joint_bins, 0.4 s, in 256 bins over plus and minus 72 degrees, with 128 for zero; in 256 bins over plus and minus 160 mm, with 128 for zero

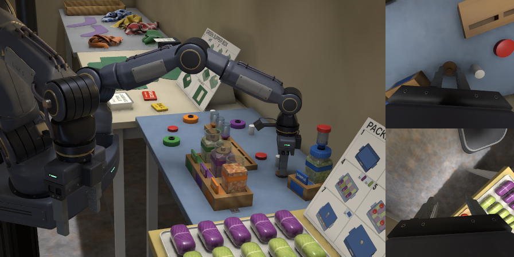R joints 37 7 2 86 -17 75 -19, 353 -502 237, 0 0 -100, 24 97 0, 76. L joints -5 69 -22 42 0 69 6, 668 230 22, 0 0 -100, -14 99 0, 28. Torso joints 502. Base. Camera 727 -1217 742, -22 90 -39, 97 25 3

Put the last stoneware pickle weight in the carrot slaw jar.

128 128 128 128 128 128 128 175 128 128 128 128 128 128 128 15 128 128 128 128
